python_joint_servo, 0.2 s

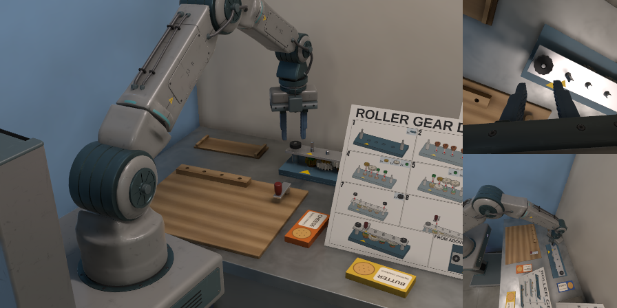R joints -6 51 -4 73 3 56 143, 691 39 109, 1 0 -100, 62 -78 1, 36. Torso joints 596. Base. Camera -538 -693 765, 72 54 -44, 58 -81 -5
arm.servo_j([-0.099, 0.891, -0.063, 1.272, 0.058, 0.972, 2.495])
arm.gripper.move(0.036)
torso.move(0.596)
base.move(0.000, 0.000, 0.000)

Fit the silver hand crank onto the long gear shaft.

arm.servo_j([-0.040, 0.839, 0.018, 1.364, -0.013, 0.927, 2.163])
arm.gripper.move(0.034)
base.move(0.000, 0.000, 0.001)
